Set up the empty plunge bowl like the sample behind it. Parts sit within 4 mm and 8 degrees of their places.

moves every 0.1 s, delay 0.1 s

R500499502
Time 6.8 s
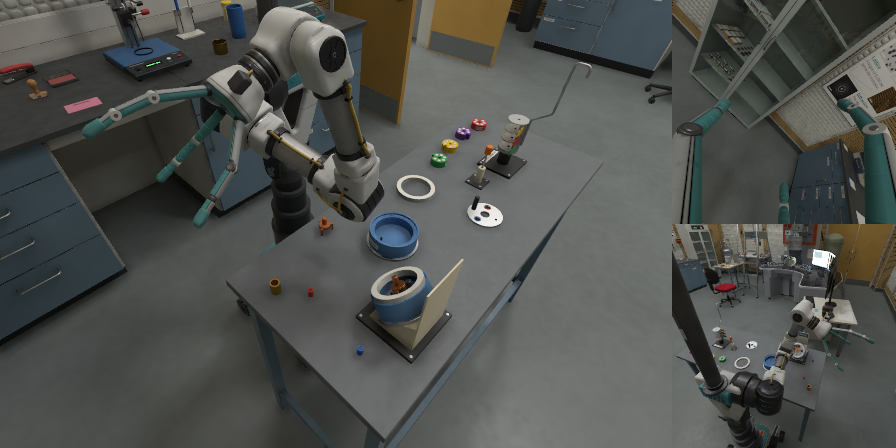C546 R436585354435544438424469557175t500404700i583548700m417548700e512637408

B496503500
B485510500
B472519500
B464525500
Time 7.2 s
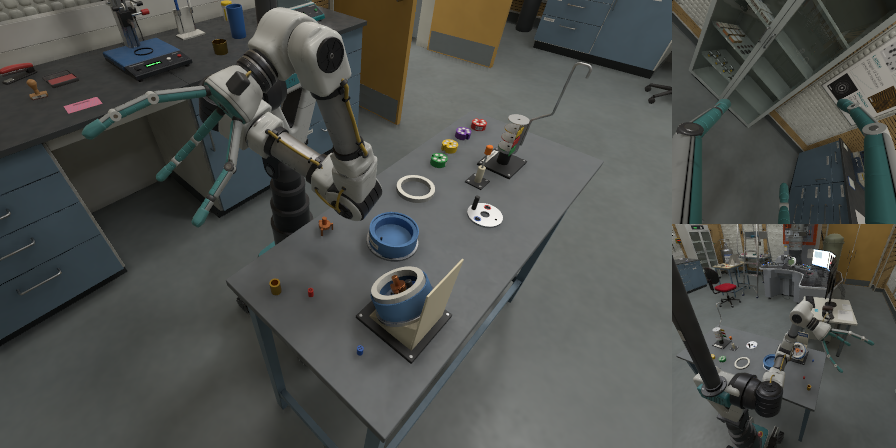C546 R434586357435545439424468557175t500404700i583548700m417548700e511637411

B463525500
B470519501
B484510501
hold
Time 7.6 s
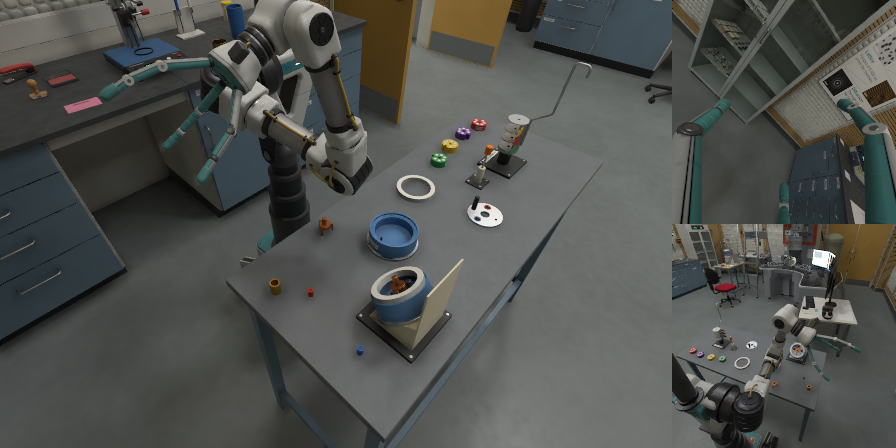C546 R431584378435544438424469557175t500404700i583548700m417548700e506637429

hold
hold
hold
hold
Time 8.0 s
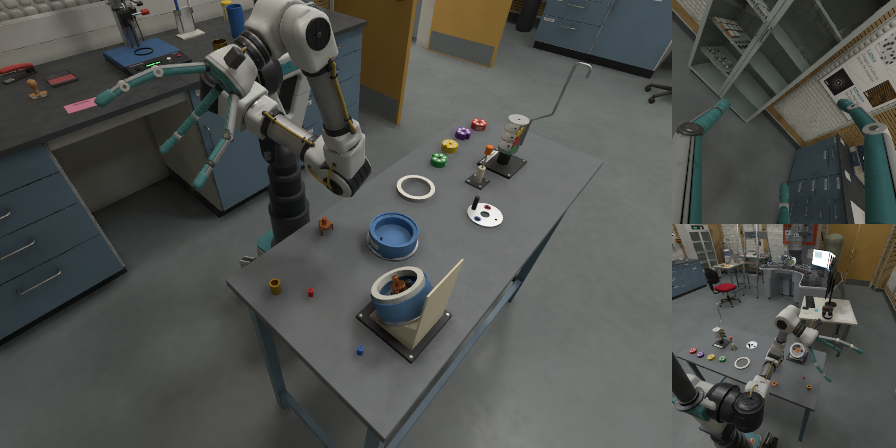C546 R429585375435545438424469557175t500404700i583548700m417548700e505637429

hold
hold
hold
hold
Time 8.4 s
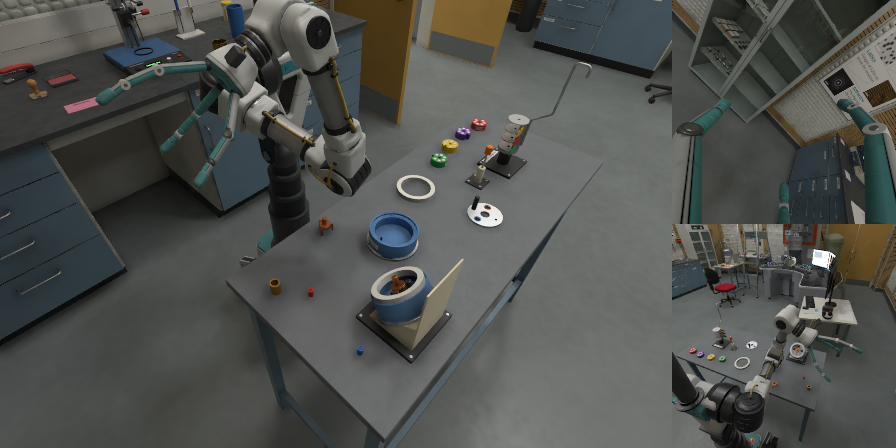C546 R430585376435544438424469557175t500404700i583548700m417548700e506637429

hold
R507494501501499504500t500503500i497499500m503499500
R516488501501497508500t500509500i492496500m508496500
R528481500502495513500t500512500i490494500m510494500
R536476499502493517500t500511500i491494500m509494500
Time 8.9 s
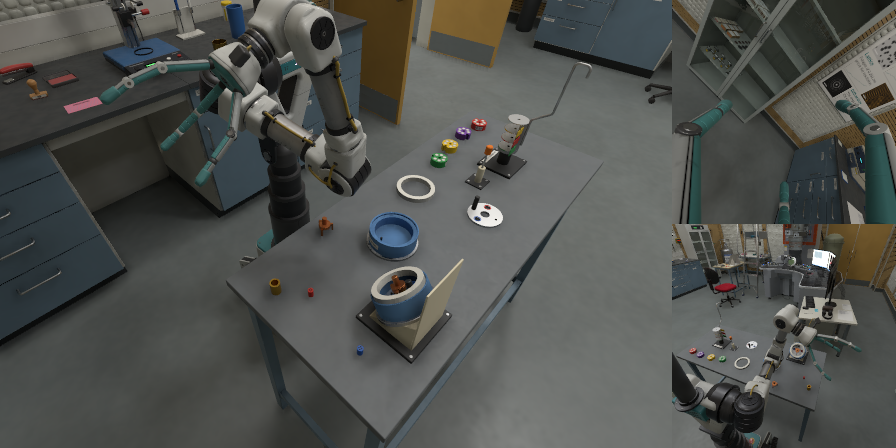C546 R432584376434542438425465556170t500408700i579546700m421546700e506637430

R542473498502492520500t500511500i491494500m509494500
R545472497502491521500t500511500i491495500m509495500
R547471496501490522500t500511500i491495500m510495500
R547472495501490522500t500511500i490495500m510495500e495512501
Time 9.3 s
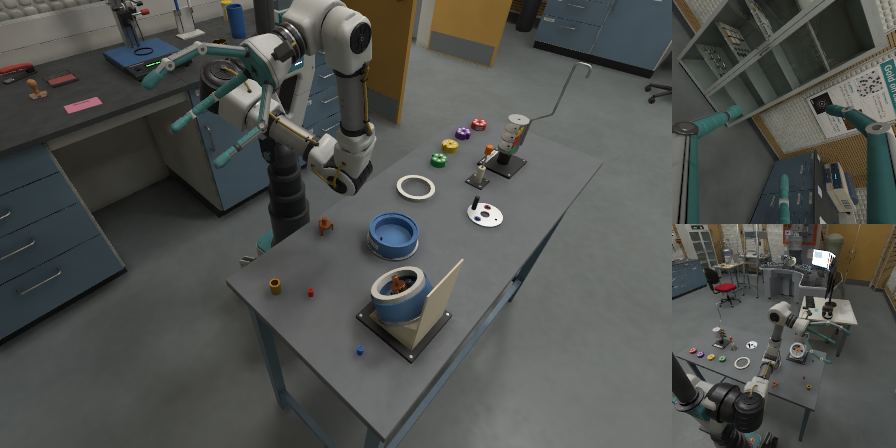C546 R445575374432530433430448549139t500425700i566538700m434538700e507640434

R547473494500490523500t500511500i490495500m510494500e490513493
R547474493500490523500t500511500i490494500m509494500e491511492
R547475492500490523500t500511500i490494500m510494500
R548475493499490522500t500511500i490494500m510494500
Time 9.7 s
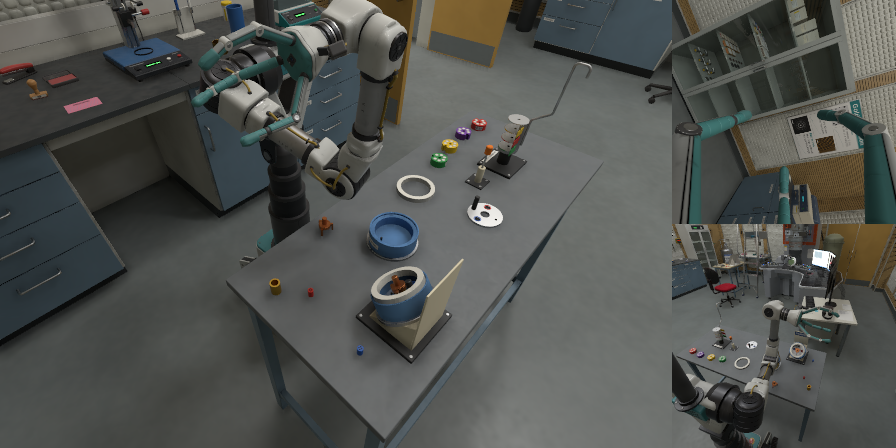C546 R461564371435512425441431541109t500440700i553531700m447531700e505644434

R548476493499490522500t500511500i490494500m510494500
R548477493498490522500t500512500i490494500m510494500
R549478493498490522500t500512500i490494500m510494500
R549479492498490523500t500512500i490494500m511494500
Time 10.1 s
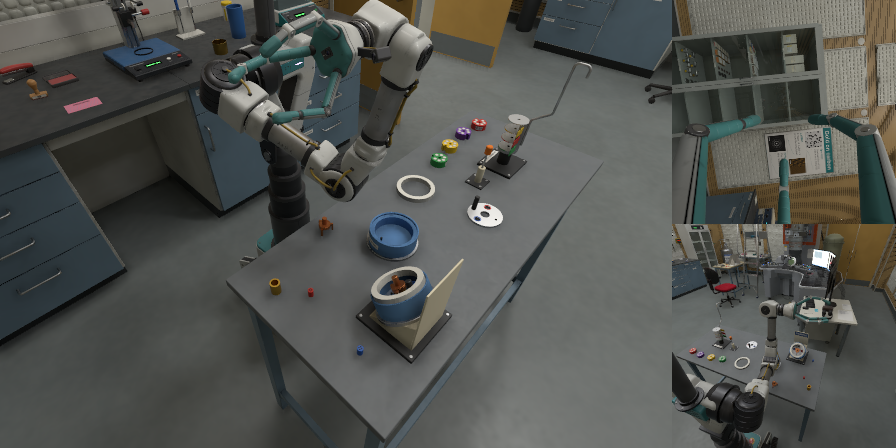C546 R478555368443495418456418536079t500455700i540523700m460523700e505646435

R550480492498491523500t500512500i489494500m511494500
R550481492497491523500t500513500i489494500m511494500
R550482493496491523500t500513500i489494500m511494500
R550483493496491522500t500506500i491494500m505497500
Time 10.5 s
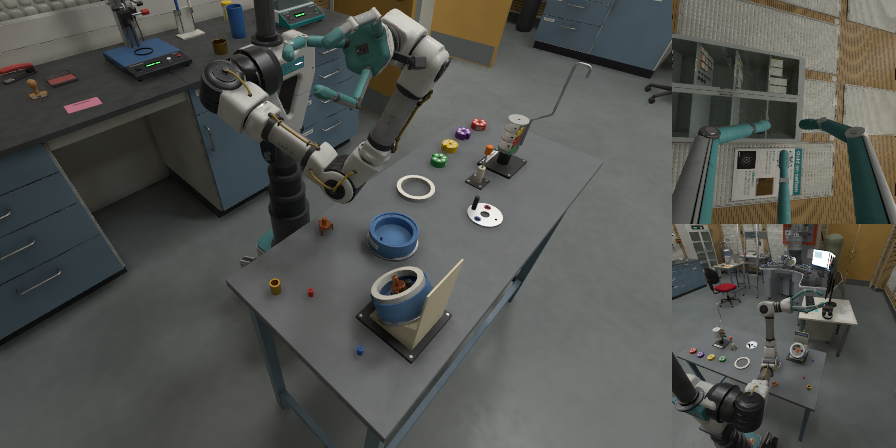C546 R496548365455479413476409534047t500472700i527516700m474515700e505648435

R550484493496491522500t500504500i495497500m505497500
R551486493496491523500t500504499i496498499m505497499
R551488494495492523500t500510497i490494496m512493496
R550489494494492523500t500499500i499500500m501499500
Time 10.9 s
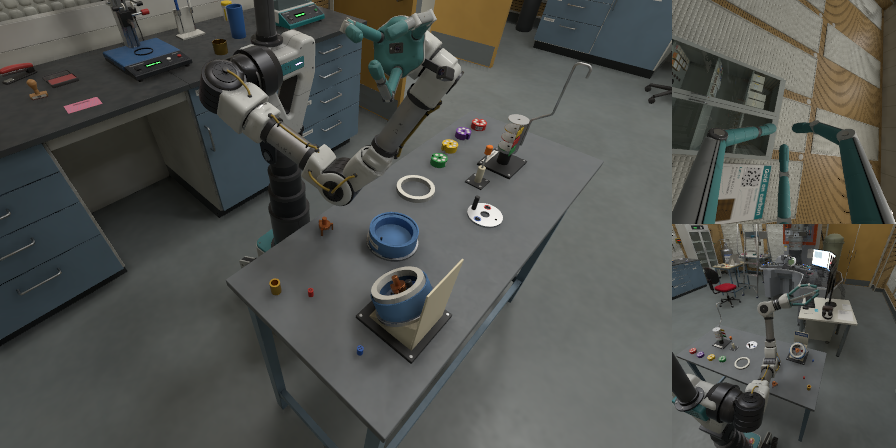C546 R515541361471465411496407537028t500480700i518510700m482511700e503649434

R550490495494492523500t500496501
R550491496493492523500m495503502
R550492497493492522500
R549494497492493522500i501500500
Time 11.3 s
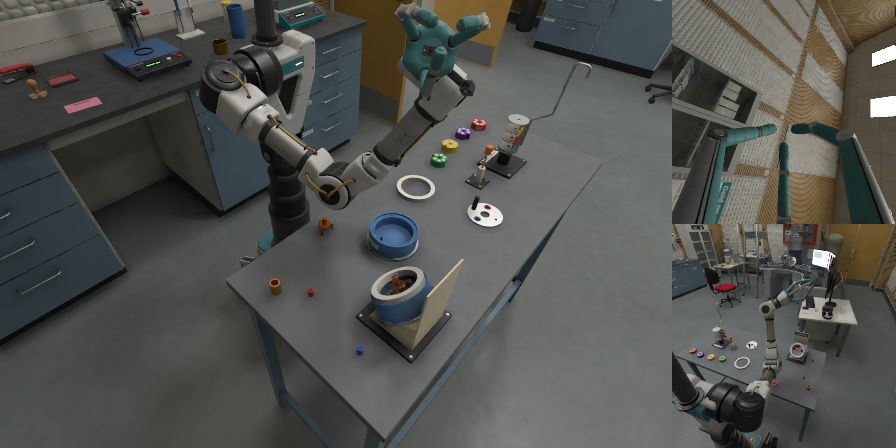C546 R533537359490454412517412544026t500480699i516510699m483509699e501651432

R548495497492493522500
R547496498491493522500e492502491
R546497500490493522500
R545499501490493522500
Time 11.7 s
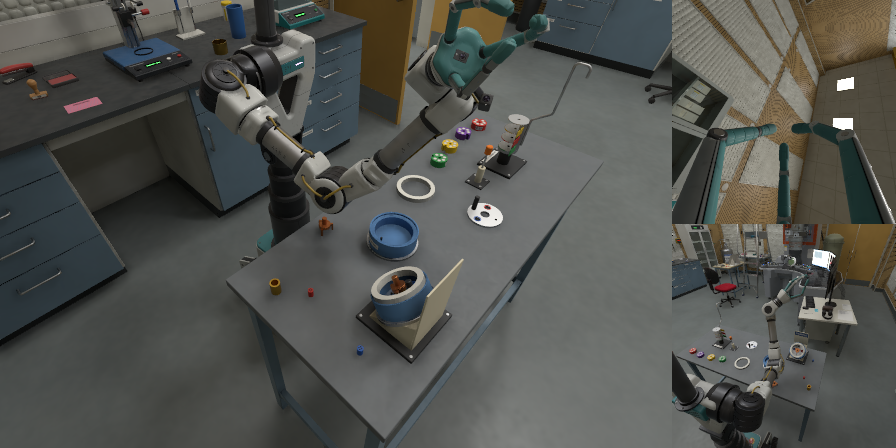C546 R551535358510445417535423554027t500480699i517510700m483510699e499651429

R543500502489494521500
R541501503488494521500
R540502504487494520500
R538503505487494520500
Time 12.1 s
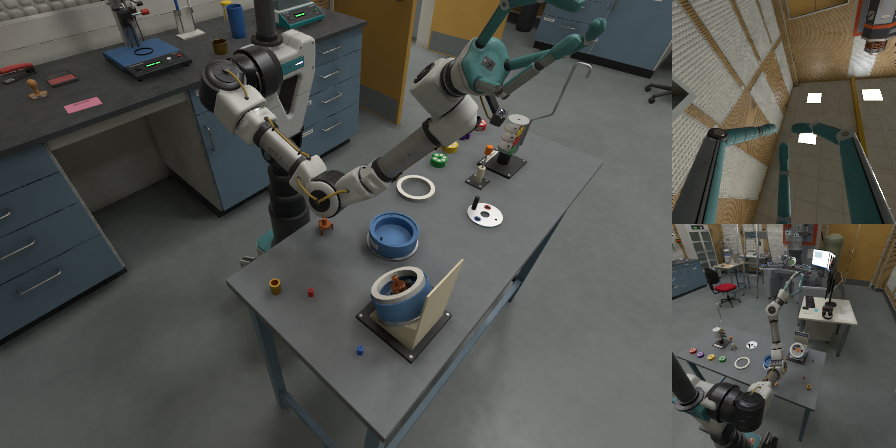C546 R568535359530440426547441566027t500480699i517510700m483510699e495651424

R536505506486494519500
R534505508485494519500
R532507509484494519500
R530507510484494518500
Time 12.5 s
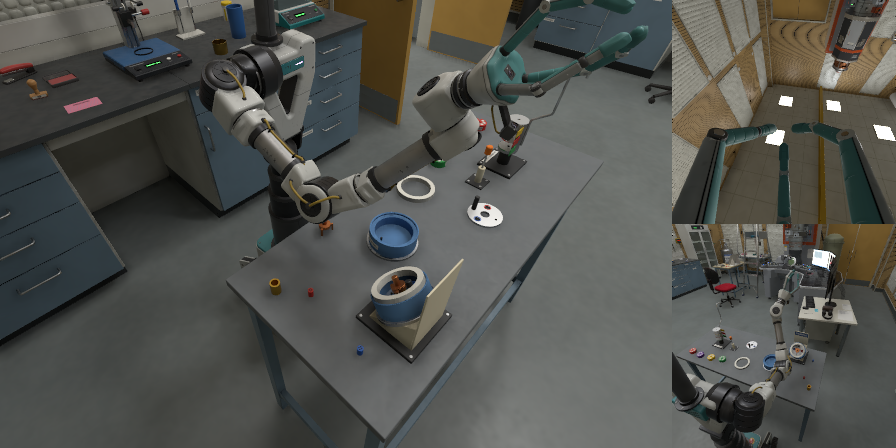C546 R582537361548437438553465577027t500480699i517510700m483510700e490650418

R527508512483494517500
R525508513483495516500
R523510515482495516500
R521510516481495515500
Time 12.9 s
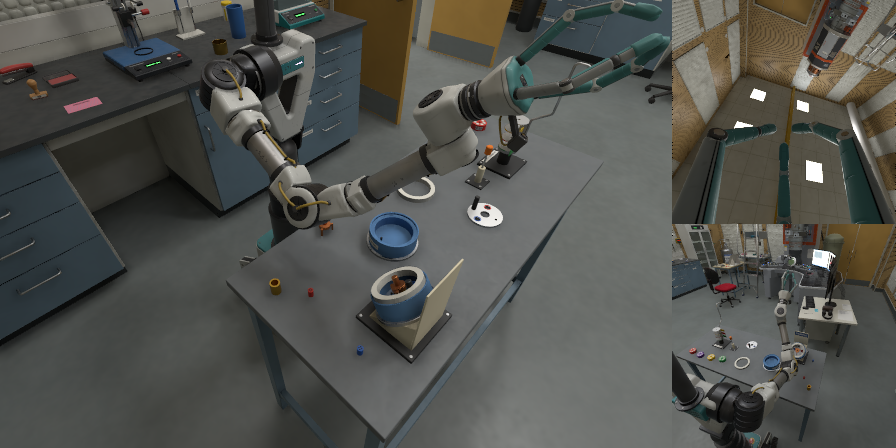C546 R592540366563438454553491585027t500480699i517510700m483510699e484648410

R519511517481495515500
R517512518480494514500
R515513519480494513500
R513515521479494512500
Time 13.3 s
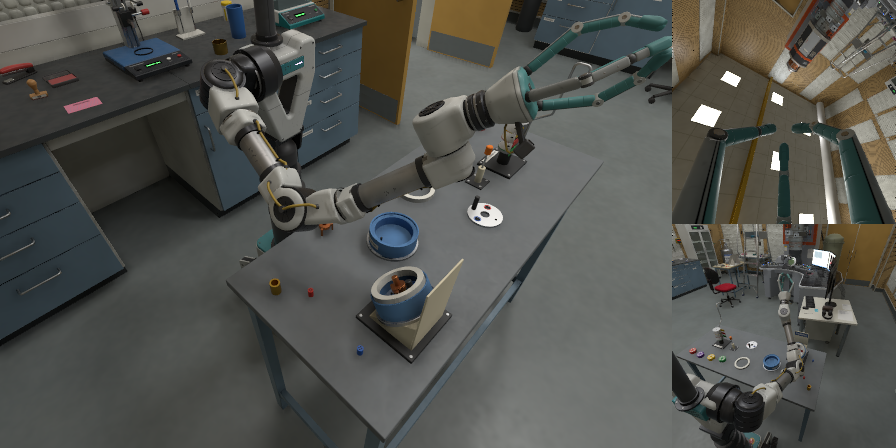C546 R600544372576441471547519586027t500480699i517510700m483510700e478644403

R512516522479495512500
R510517523478494511500
R508518524478494511500
R507519524478494510500
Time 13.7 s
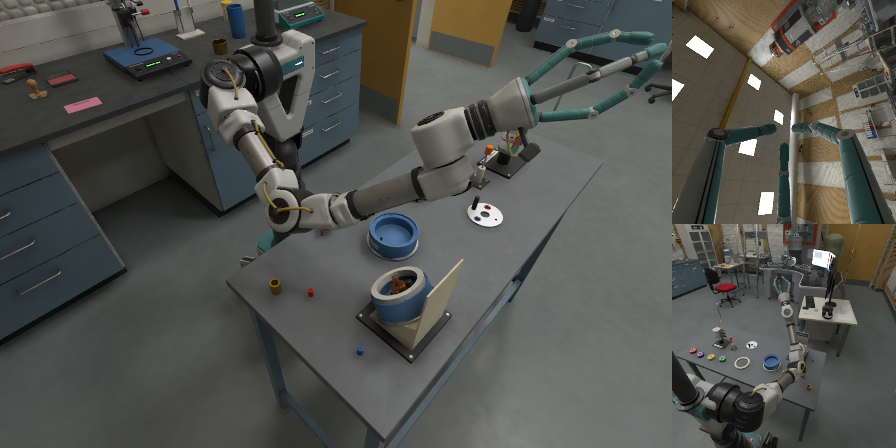C546 R605550380584447490538546581027t500480699i517510700m483510700e476644403

R506520525478494510500
R505522526478494509500
R504524526478493509500
R503526526478493508500
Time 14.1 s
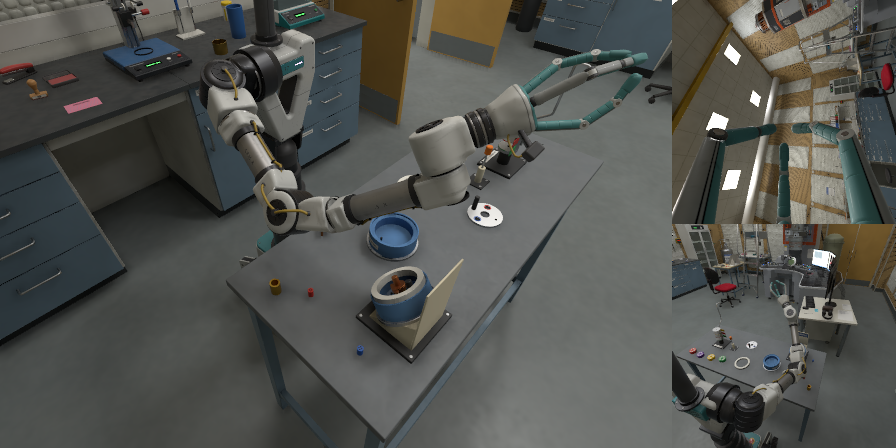C546 R608558389590457509526569568027t500480699i517510700m483510700e475645402

R502527526478493508500
R501528527478493508500
R501530528478492508500
R501532528478492508500
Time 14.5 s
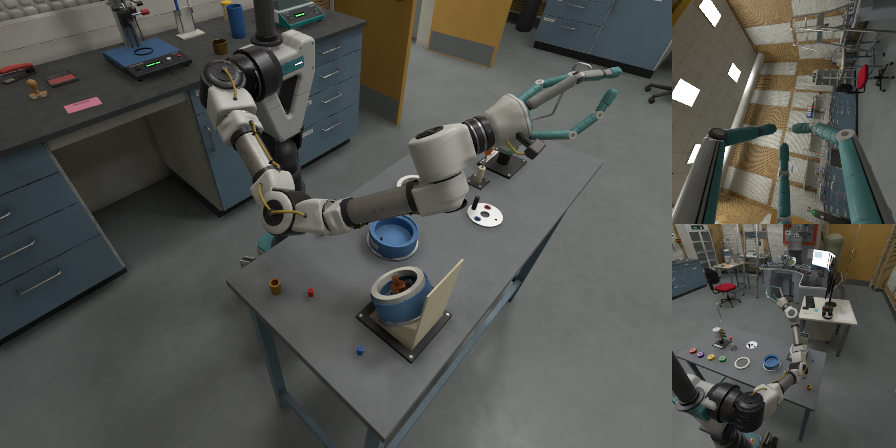C546 R609568398592470525515586549027t500480699i517510700m483510700e473644401

R500533527478491508500
R499535527478491508500
R498535527478491507500
R498537528478491507500
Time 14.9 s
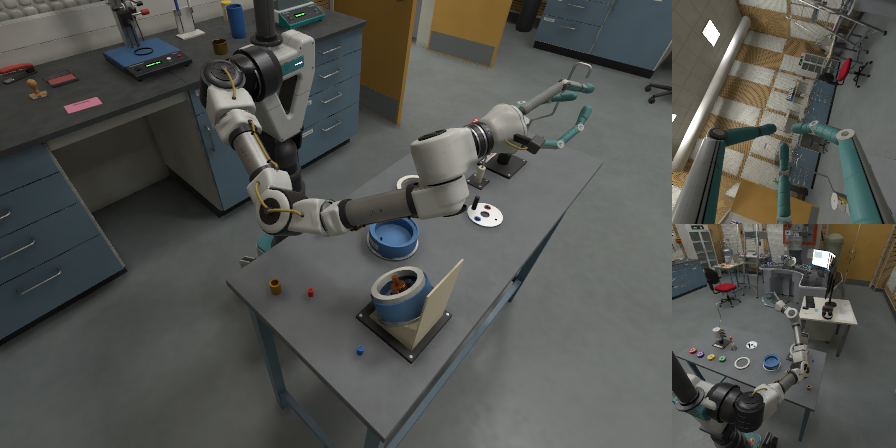C546 R609581408591486540503596526027t500480699i517510700m483510700e472642399

R498538527479490507500
R498540526479490508500
R497541526479489508500
R497541526479489508500
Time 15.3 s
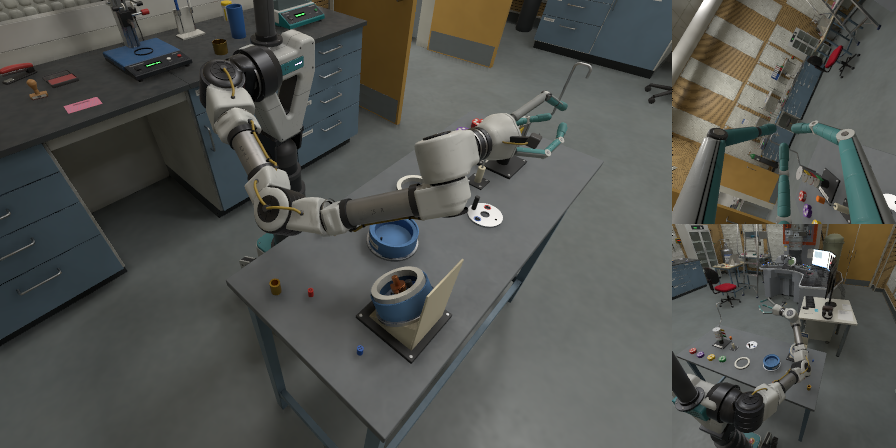C546 R608595417586504551494600501027t500480699i517510700m483510700e471640398

R496541526479489507500
R496541526479489507500
R496542525479488507500
R496539524481488507500
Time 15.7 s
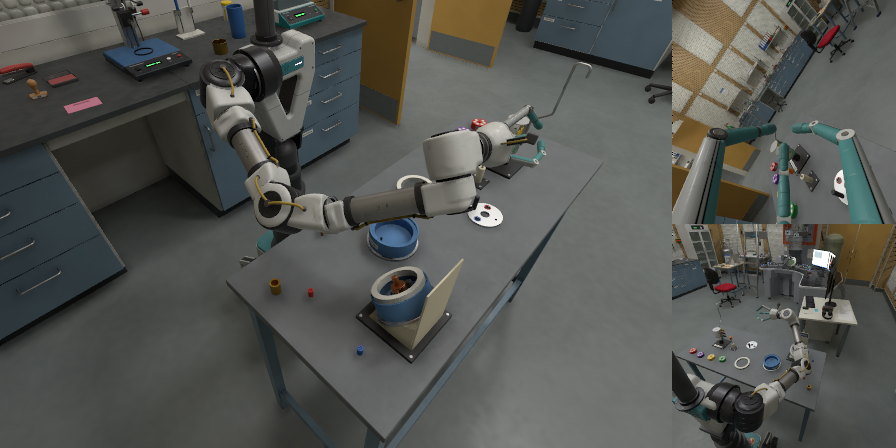C546 R606611426578524557488596476027t500480699i517510700m483510700e472637397

R497528517487492506500
R498514510
R499504504
hold
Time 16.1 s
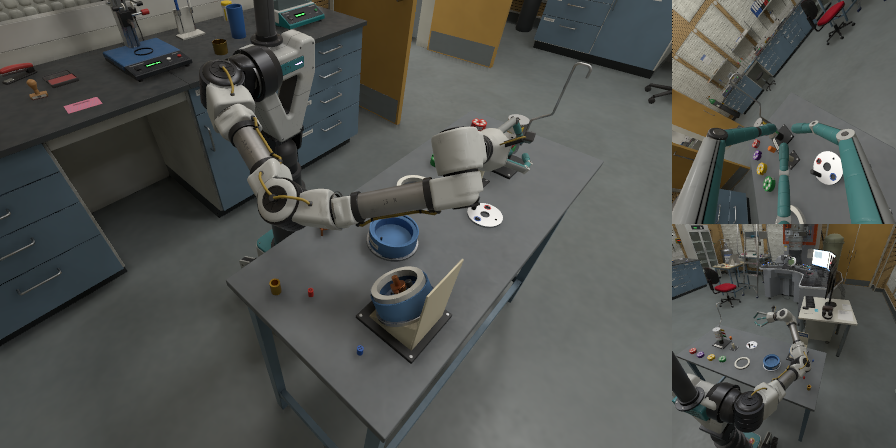C546 R605623432570539560485590459027t500480699i517510700m483510700e474635397

R500499502499500500500
hold
hold
R498513509493496502500
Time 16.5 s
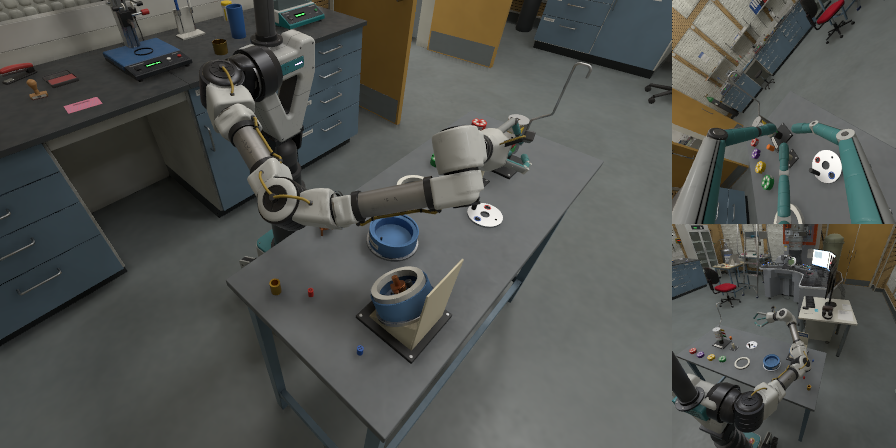C546 R605623432570540559485589458027t500480699i517510700m483510700e474634397

R497527516487492505500
R497537522482488507500
R497539523481487507500
R497538524480487507500
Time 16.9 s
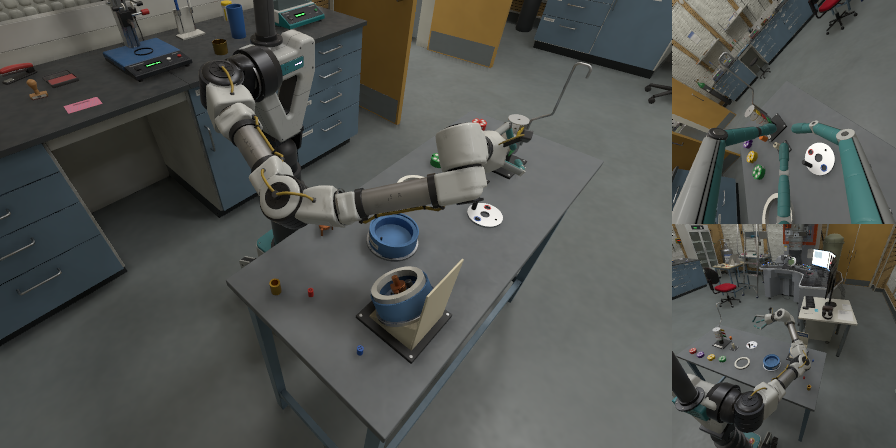C546 R604631436564549559485583446027t500480699i517510700m483510700e476633398

R497538523480488507500
R497536522480488507500
R498534522480488507500
R499532521480487507500
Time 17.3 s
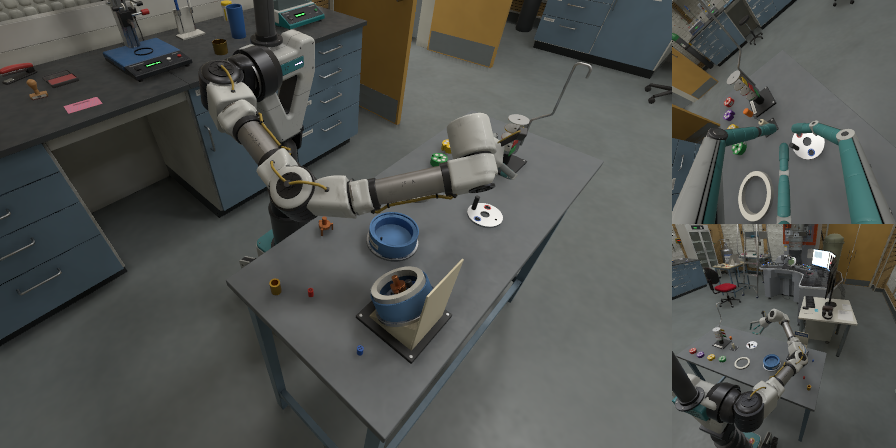C546 R602646443551567554489567427027t500480699i517510700m483510700e481629400

R500530521480487506500
R501529520479487505500
R501527519479488505500
R502523518480489504500
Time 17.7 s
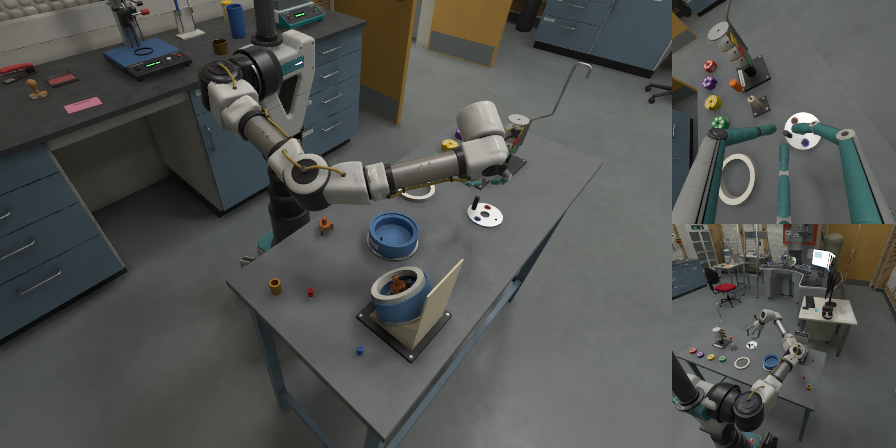C546 R601658449539582543497548412027t500480699i517510700m483510700e488624404

R503519516482490504500
R503514512486492503500
R503509509490494502500
R501505505494497501500
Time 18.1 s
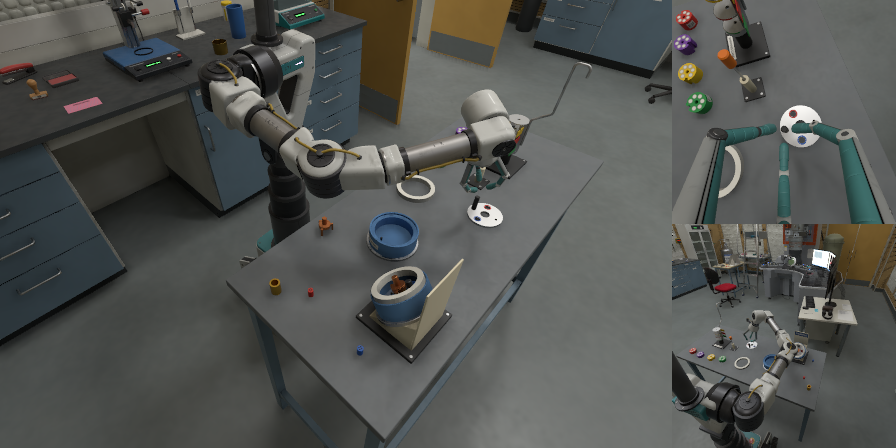C546 R601666453531591529507528404027t500480699i517510700m483510700e495620410

hold
hold
hold
hold
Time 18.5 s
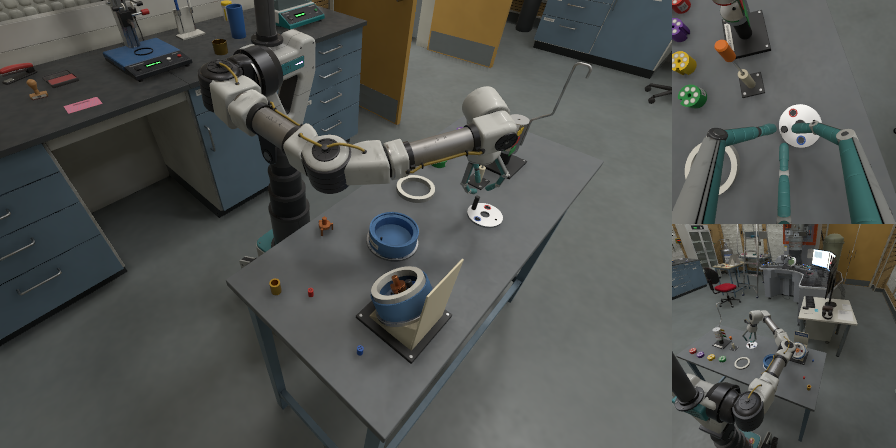C546 R601668454529592525509523403027t500480699i517510700m483510700e496619411

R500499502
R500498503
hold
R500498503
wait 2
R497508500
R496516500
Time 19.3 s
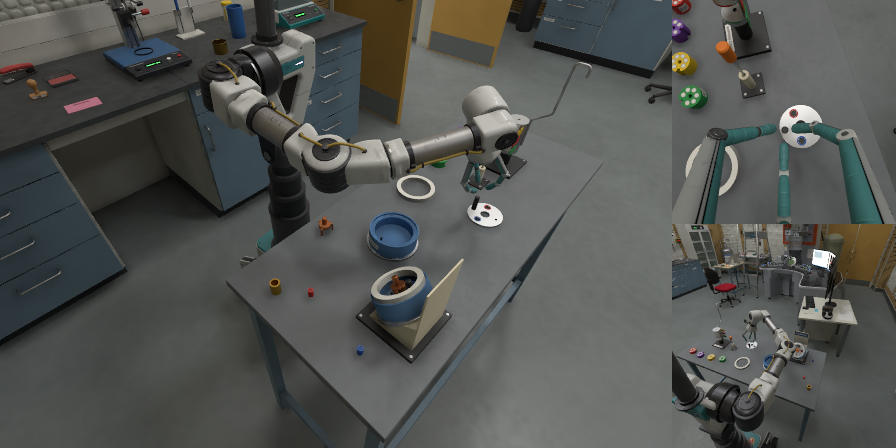C546 R601667454529592525509523403027t500480699i517510700m483510700e497618411

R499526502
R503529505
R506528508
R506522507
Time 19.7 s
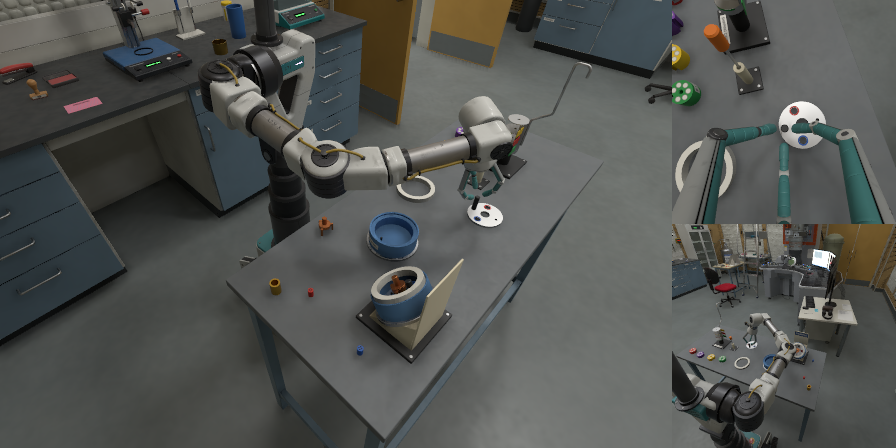C546 R601675454529592525509523403027t500480699i517510700m483510700e496622411

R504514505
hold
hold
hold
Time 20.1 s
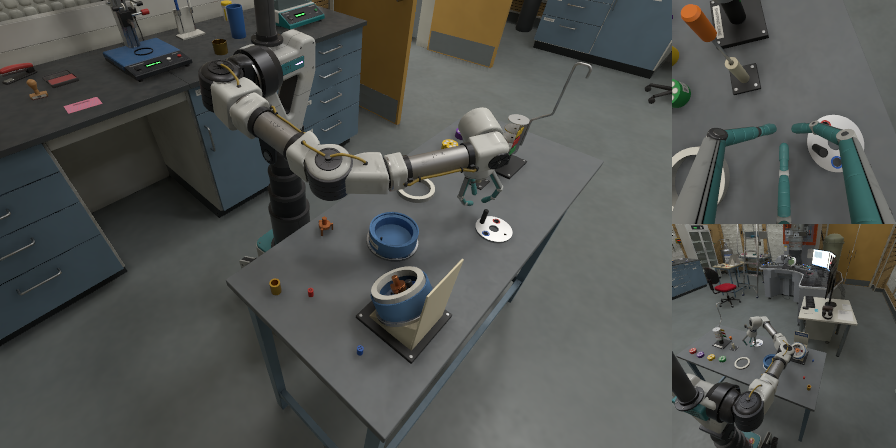C546 R603681456529592525509523403027t500480699i517510700m483510700e497625413

hold
R497491499
R495482496
R493472489
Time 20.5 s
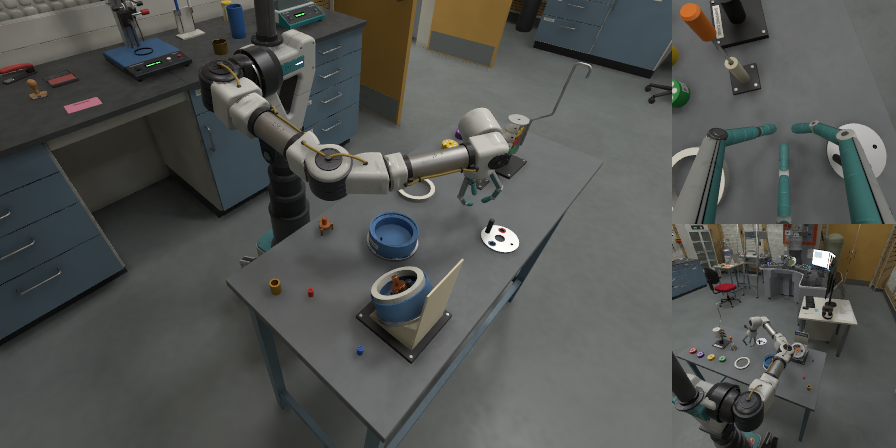C546 R603681456529592525509523403027t500480699i517510700m483510700e497625413

R493468481
R496469466
R501473453
R505484447
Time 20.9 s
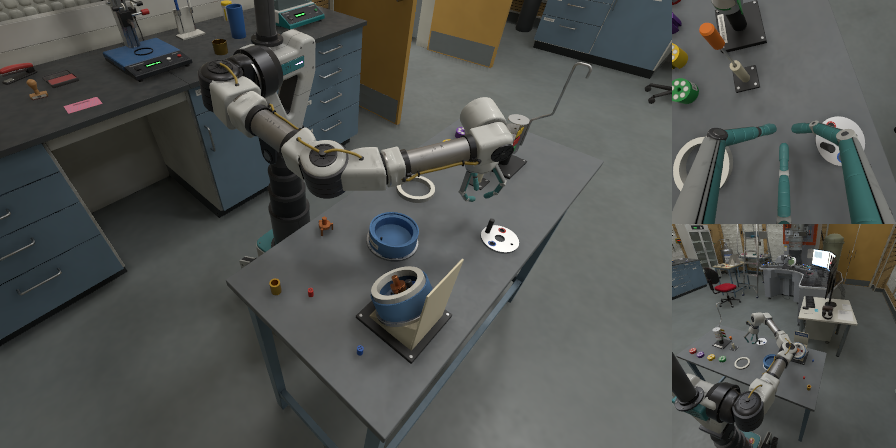C546 R601671450529592525509523403027t500480699i517510700m483510700e494620409

R506494449
R505504464
R503510480
R501509493
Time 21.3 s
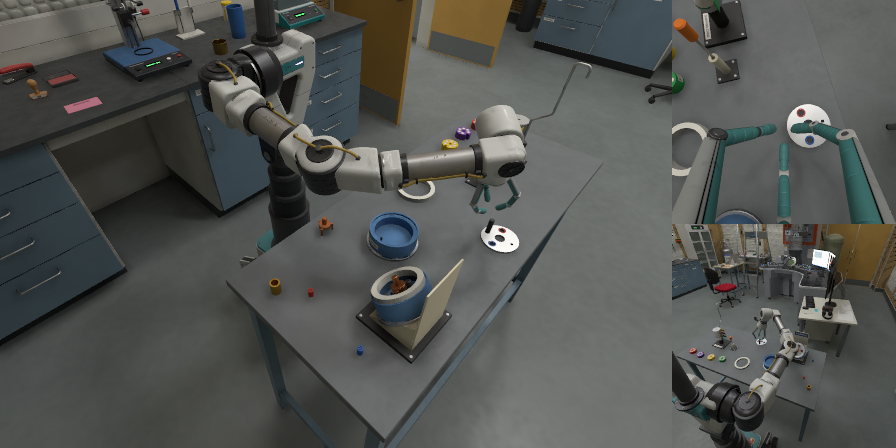C546 R603668433529592525509524403027t500480699i517510700m483510700e494617408

hold
hold
hold
hold
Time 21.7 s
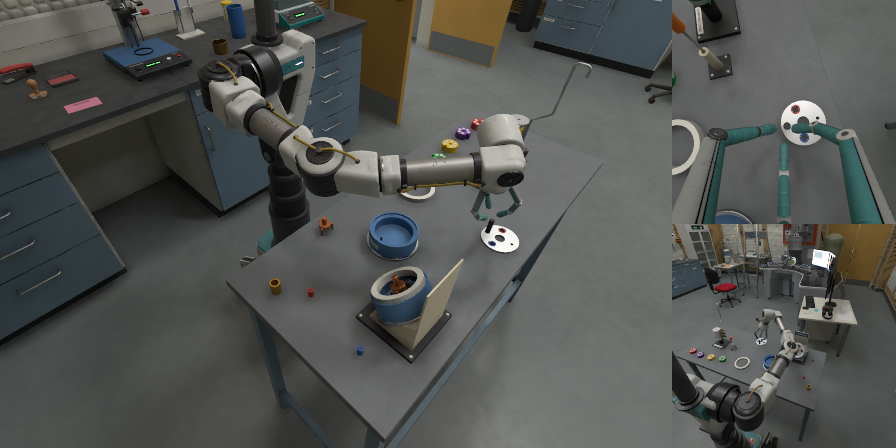C546 R603671430529592525509523403027t500480699i517510700m483510700e494618408

R502506501
R505513501
R507520503499500500500
R508522505
R507521506
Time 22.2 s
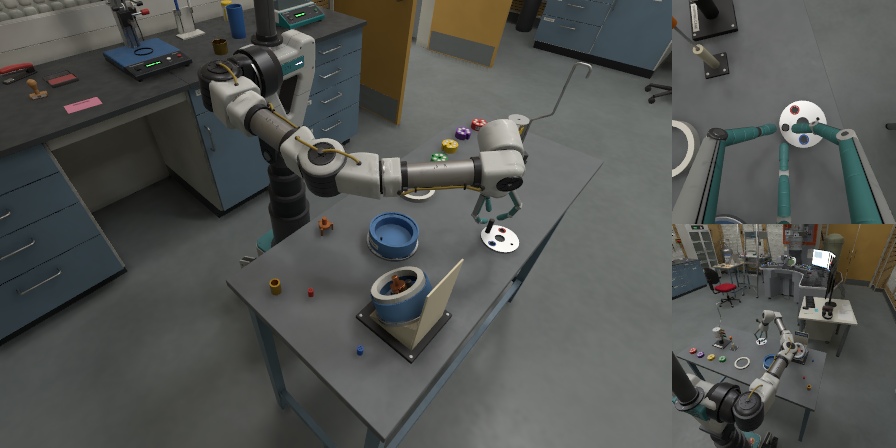C546 R605674430529592525509523403027t500480699i517510700m483510700e495620410

R506518506
R503511504
hold
R500500502
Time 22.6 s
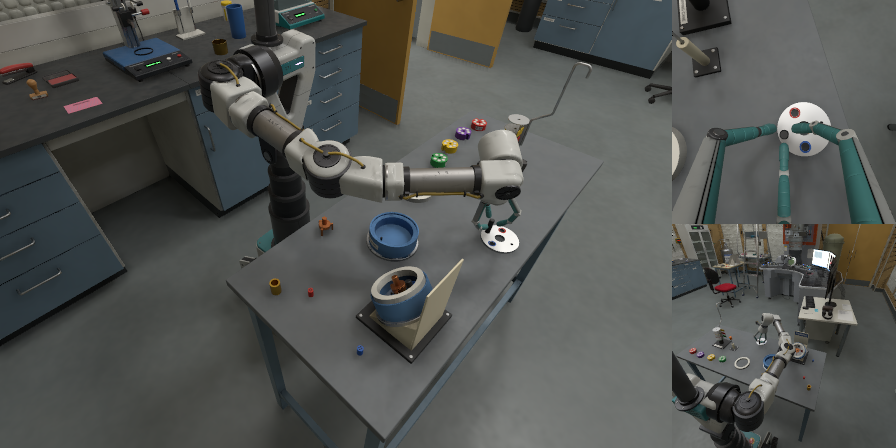C546 R607681432529593524509523403027t500480699i517510700m483510700e496622412

hold
hold
Rt500503500i498499500m502499500
Rt500505500i496497500m504497500
Rt500505500i496497500m504497500
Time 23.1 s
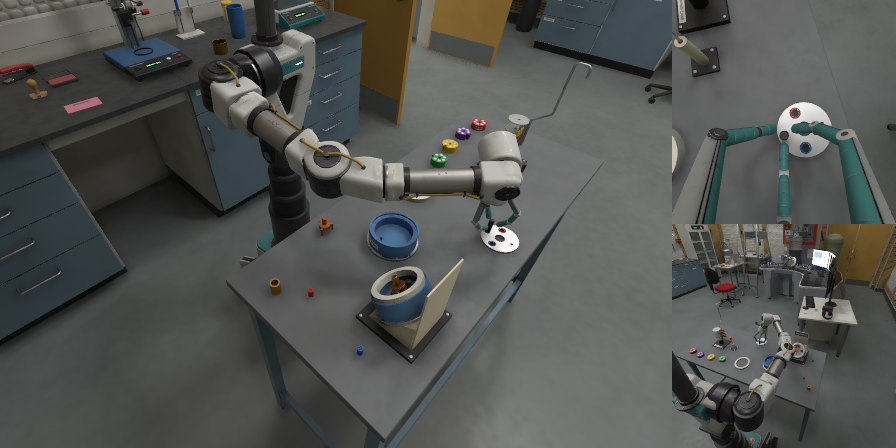C546 R607681432529593524509522403024t500482699i516509699m484509700e496623412

Rt500505500i496498500m504498500
Rt500505500i495498500m505498500
Rt500505500i496498500m504498500
Rt500505500i495497500m501500500
